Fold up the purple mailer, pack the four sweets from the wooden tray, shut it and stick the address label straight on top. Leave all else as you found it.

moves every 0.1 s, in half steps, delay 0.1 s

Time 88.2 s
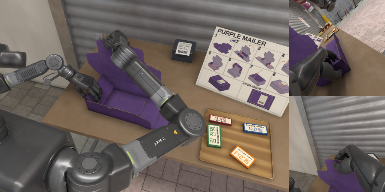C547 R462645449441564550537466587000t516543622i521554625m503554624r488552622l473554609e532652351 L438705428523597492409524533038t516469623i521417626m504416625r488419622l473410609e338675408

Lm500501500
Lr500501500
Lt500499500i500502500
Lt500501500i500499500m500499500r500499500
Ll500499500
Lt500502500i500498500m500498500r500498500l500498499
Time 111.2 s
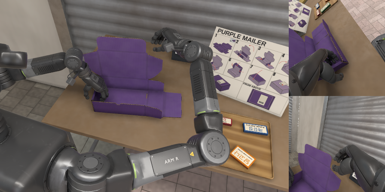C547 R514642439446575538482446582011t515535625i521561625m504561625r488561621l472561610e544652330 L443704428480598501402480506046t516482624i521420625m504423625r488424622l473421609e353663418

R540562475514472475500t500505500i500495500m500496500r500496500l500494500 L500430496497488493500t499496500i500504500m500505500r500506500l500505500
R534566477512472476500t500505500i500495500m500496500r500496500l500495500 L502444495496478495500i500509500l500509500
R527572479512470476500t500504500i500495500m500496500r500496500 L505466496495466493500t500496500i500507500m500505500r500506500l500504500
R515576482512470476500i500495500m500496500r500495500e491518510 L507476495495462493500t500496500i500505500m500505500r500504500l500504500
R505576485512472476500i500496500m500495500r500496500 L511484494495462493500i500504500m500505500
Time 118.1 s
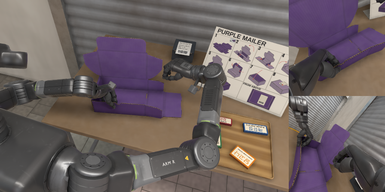C547 R524673431458585533434447553000t514544623i521553626m504553624r488551621l472553610e540661333 L466703417529595486483490402000t515459623i521447625m505447624r487448621l472450610e372677411

L464498490496510501500
L453498488496514501500
L450498487496516500500
L452498486494516500500e446492505
L452498486494514502500
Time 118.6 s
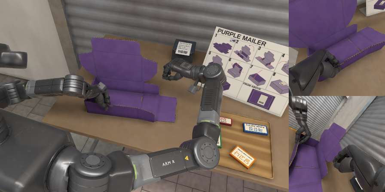C547 R524673431458585533434447553000t514544623i521553626m504553624r488551621l472553610e540661333 L456703414527594480472487405000t516459623i521447625m505447624r487449621l472450610e361677412

L453498488494514502500
L452498486496516501500
L453498488496516501500
R496502500 L455498487496514501500
R486532503 L469504492496508501500
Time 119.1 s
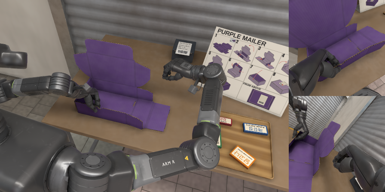C547 R524673431458585533434447553000t514544623i521553626m504553624r488551621l472553610e540661333 L445703411522594474461484409000t516459624i521447625m505447624r487449621l472450610e348675411

R473564508 L485508495t505464479i498523488m500508496r501506497
R466584511 L497510499
R466586513e484536502 L497512499498500501500
R466586513e482534503 L497512499
R464586511
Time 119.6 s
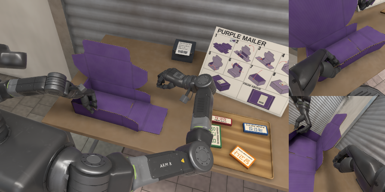C547 R517692433458585533434447553000t514544623i521553626m504553624r488551621l472553610e537669333 L444704410523594473459484410000t516460624i522448625m504448624r487450621l472450610e346676410

R457582512
R455574512 Lt505463479m500506497r501504498
R469546507
R484518504
hold
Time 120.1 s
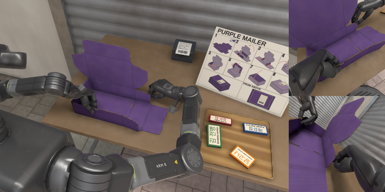C547 R509707436458585533434447553000t514544623i521553626m504553624r488551621l472553610e532677335 L444704411523593473459484410000t516460624i522448625m504448624r488450620l472450610e346676410

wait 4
R500498500
hold
hold
hold
R496496512500496500500
R490496519500490500500
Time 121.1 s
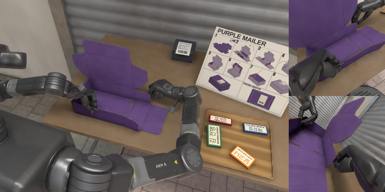C547 R509707436458585533434447553000t514544623i521553626m504553624r488551621l472553610e531676336 L444704411523593473459484410000t516460624i522448625m504448624r488450620l472450610e346676410

R478496498498484494500
R470494464494480489500
R466490442493480486500e526488467
R460488438491480486500 L499512496499500503500
R449486442488484479500
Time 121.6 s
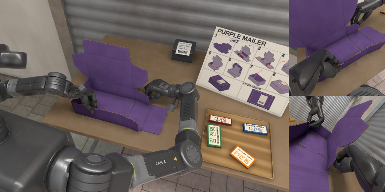C547 R504706430460589524423454544000t514544623i521553626m504553624r488551621l472553610e534674334 L444704411523593473459484410000t516460624i522448625m504448624r488450620l472450610e346676410

R433486446483488470500
R412482464483492466500
R401482486483496466500 Lt504463479m501506498
R409486508485498471500
R432492523489500476500
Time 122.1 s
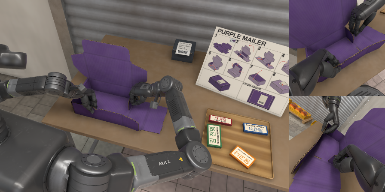C547 R486703421483598509411481542000t514544623i521553626m504552624r488551621l472553610e535668337 L444704411523594473459484410000t516460624i522448625m505448624r488450620l472450610e346676410

R447496528490500480500e475478560
R452496526492500484500
R468496518494500489500l500501500
R486498507t500503499
hold
